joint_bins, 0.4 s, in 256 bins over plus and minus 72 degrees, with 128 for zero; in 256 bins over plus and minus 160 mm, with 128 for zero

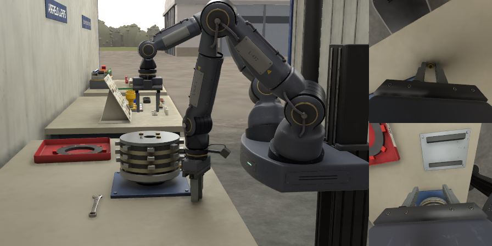R joints 8 26 4 90 -24 64 -85, 490 -298 1041, 0 0 -100, -100 0 0, 62. L joints -20 50 -10 123 -46 16 29, 353 114 833, 0 0 -100, 50 87 0, 24. Torso joints 571. Base. Camera 516 1374 1289, -10 -98 -18, -100 10 0

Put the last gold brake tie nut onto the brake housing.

128 128 128 128 128 128 128 144 128 128 128 128 128 128 128 18 128 128 128 128
